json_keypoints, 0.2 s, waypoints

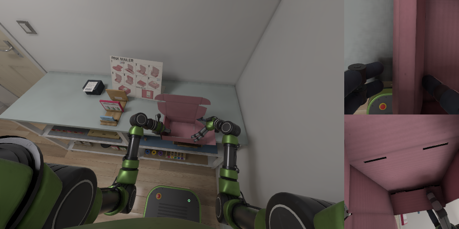R 534 -94 859, 5 75 -66, -99 13 8, 126, tips 0 -72 146, 12 94 135, -12 78 143. L 489 117 832, 25 -17 -95, -8 -98 16, 43, tips 0 32 145, 12 -29 146, -12 -28 146. Base. Head 7 54. Camera 105 9 1586, 58 7 -81, 12 -99 0
{"right": {"points": [529.0, -183.3, 938.9, 606.7, -103.1, 853.7, 462.2, -84.4, 864.8], "thumb": [0.0, -71.6, 146.1], "index": [11.5, 94.5, 135.2], "middle": [-11.5, 78.2, 143.2]}, "left": {"points": [459.3, 137.7, 946.4, 486.8, 85.9, 837.2, 491.9, 147.8, 827.2], "thumb": [0.0, 31.6, 145.1], "index": [11.5, -28.8, 146.4], "middle": [-11.5, -28.1, 146.2]}, "base": [0.0, 0.0, 0.000], "head": [0.121, 0.948]}

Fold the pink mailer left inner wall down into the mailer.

{"right": {"points": [528.9, -182.5, 935.7, 605.5, -101.8, 849.8, 461.0, -83.9, 862.1], "thumb": [0.0, -55.9, 150.5], "index": [11.5, 80.4, 143.6], "middle": [-11.5, 79.0, 143.3]}, "left": {"points": [460.2, 137.7, 946.1, 487.7, 89.8, 835.8, 492.3, 145.8, 827.3], "thumb": [0.0, 26.7, 145.1], "index": [11.5, -26.8, 146.3], "middle": [-11.5, -26.8, 146.6]}, "base": [0.0, 0.1, 0.000], "head": [0.118, 0.948]}
